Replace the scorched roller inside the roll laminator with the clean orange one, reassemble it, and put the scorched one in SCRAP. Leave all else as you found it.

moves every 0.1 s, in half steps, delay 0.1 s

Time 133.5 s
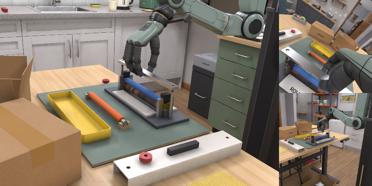C521 R507570490504600493419499442022t520533649i527575650m505575650r483573646e605536544

R500476500
R500480500
R500486500
hold
hold
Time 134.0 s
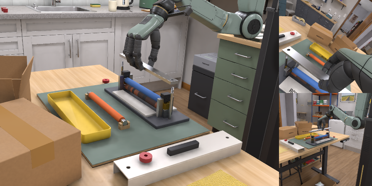C521 R507566490504600493418499442022t520533649i527575650m505574650r484572645e603536544

R500500500
Rt500524493r501497499
hold
hold
R500500500
hold
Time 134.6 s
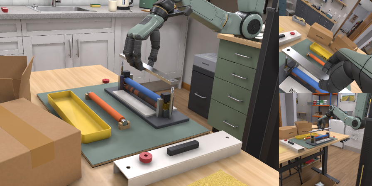C521 R507566490504600493418499442022t520533649i527575650m505574650r484573645e603536543

hold
hold
R495488505
R487480512
R473480521
R461488531
